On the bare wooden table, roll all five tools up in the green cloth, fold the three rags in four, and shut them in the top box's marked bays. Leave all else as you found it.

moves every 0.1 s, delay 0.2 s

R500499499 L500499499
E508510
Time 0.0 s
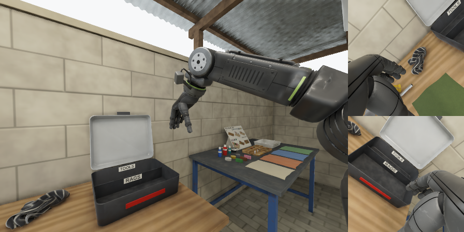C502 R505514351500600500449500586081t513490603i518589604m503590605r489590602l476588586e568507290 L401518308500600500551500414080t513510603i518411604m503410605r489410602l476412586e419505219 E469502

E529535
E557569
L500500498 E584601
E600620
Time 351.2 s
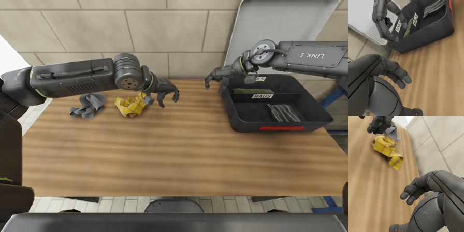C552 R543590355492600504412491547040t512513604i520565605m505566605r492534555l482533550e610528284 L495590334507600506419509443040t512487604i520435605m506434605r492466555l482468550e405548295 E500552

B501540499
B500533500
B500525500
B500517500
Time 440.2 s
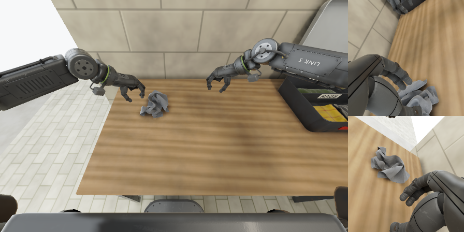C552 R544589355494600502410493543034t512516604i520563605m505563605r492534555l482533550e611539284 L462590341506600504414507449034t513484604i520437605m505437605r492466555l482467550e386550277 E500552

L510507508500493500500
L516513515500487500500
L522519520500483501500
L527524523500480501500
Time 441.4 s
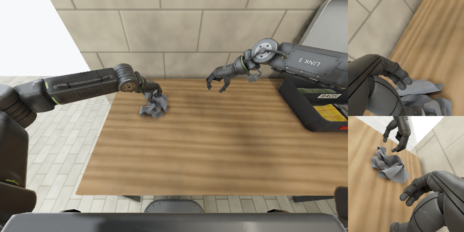C552 R544590355493600502410493543034t512516604i520563605m505563605r492534555l482533550e610539284 L479608358503600503447504416034t513484604i520437605m505437605r492466555l482467550e402556295 E500552

L516530514501485500500
L510519508
hold
hold
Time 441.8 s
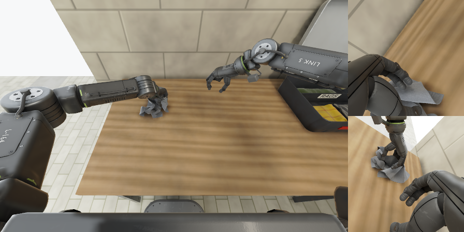C552 R544590355493600502410493543034t512516604i520563605m505563605r492534555l482533550e610539284 L486621364501600504466504406034t513484604i520437605m505437605r492466555l482467550e414563301 E500552

hold
hold
hold
hold
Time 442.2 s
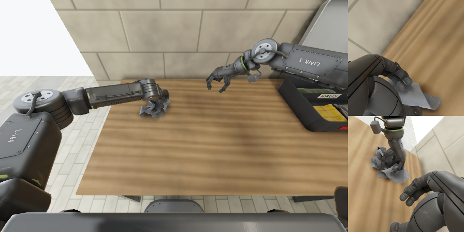C552 R544590355493600502410493543034t512516604i520563605m505563605r492534555l482533550e610539284 L487623365501600504469505405034t513484604i520437605m505437605r492466555l482467550e416565302 E500552

L498499499
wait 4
L499503501i500501500m500501500
L499507503500501500500
L498512505500502500500
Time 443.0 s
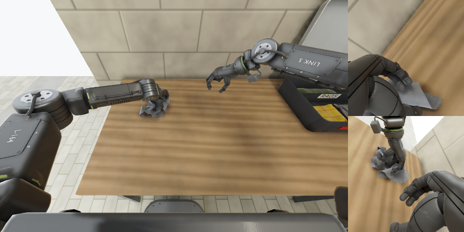C552 R544590355493600502410493543034t512516604i520563605m505563605r492534555l482533550e610539284 L487623365501600504469505405034t513484604i520437605m505437605r492466555l482467550e416565302 E500552

L498516505500503500500
L499519503
L499521501
L500519499
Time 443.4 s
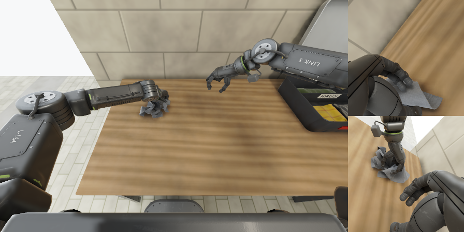C552 R544590355493600502410493543034t512516604i520563605m505563605r492534555l482533550e610539284 L486627367501600504468504405033t513484604i520438605m505438605r492466555l482467550e416566302 E500552

L499514499
L499509499500500500500
L499504499
hold
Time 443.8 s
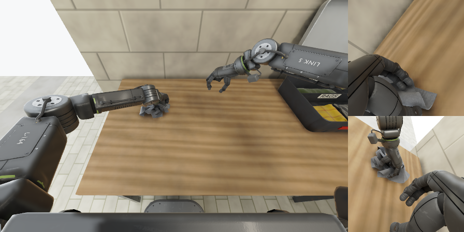C552 R544590355493600502410493543034t512516604i520563605m505563605r492534555l482533550e610539284 L486633367501600504467504406033t513484604i520438605m505438605r492466555l482467550e418570301 E500552

hold
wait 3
L500501499
L500502499
L500503499
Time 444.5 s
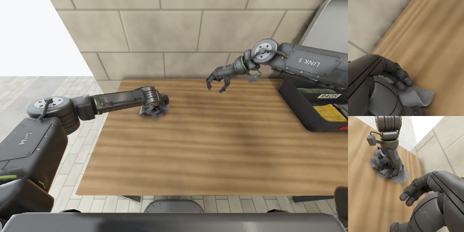C552 R544590355493600502410493543034t512516604i520563605m505563605r492534555l482533550e610539284 L486634367501600504467504406033t513484604i520438605m505438605r492466555l482467550e418570301 E500552

hold
L499502499
hold
Lt500500501m500499500
hold
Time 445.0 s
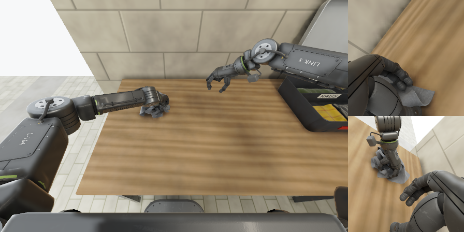C552 R544590355493600502410493543034t512516604i520563605m505563605r492534555l482533550e610539285 L486634368501600504467504406033t513484604i520438605m505438605r492466555l482467550e418571302 E500552

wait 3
Lt500497500i500501500m500501500
Lt500492498i500504499m500503499r500500499l501500499
Lt501486497i500507499m500506499r500500497l501500498
Lt502479494i499510498m500509498
Lt502482495i499509498m500508498l500500498
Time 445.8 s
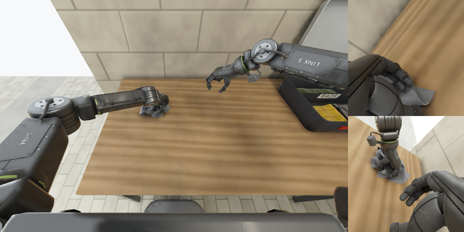C552 R544590355493600502410493543034t512516604i520563605m505563605r492534555l482533550e610539285 L486634368501600504467504406028t513480604i520440605m505440604r492466555l482467550e418571302 E500552

Lt501488496i499508498m500507498r500500498l500500498
L499500499501500500500t500493498i500506499m500505499r500500498
L500501499t500496499r500500498l500500498
Lt500494498i499507498m500504499r500500498
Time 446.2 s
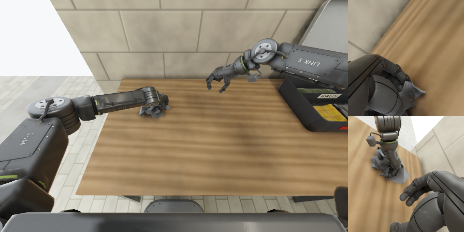C552 R544590355493600502410493543034t512516604i520563605m505563605r492534555l482533550e610539284 L486635368501600504467504406002t514463600i519448604m505449602r492466552l482467547e418571301 E500552

L500502499t500494498i499507498r500500498l500499498
L500502499501500499500t500493497i499508498m499504499r500500498
Lt500492497m499505499r500499498l500499498
Li499508498
L499502499501500500500t501491497i499509498l500499499
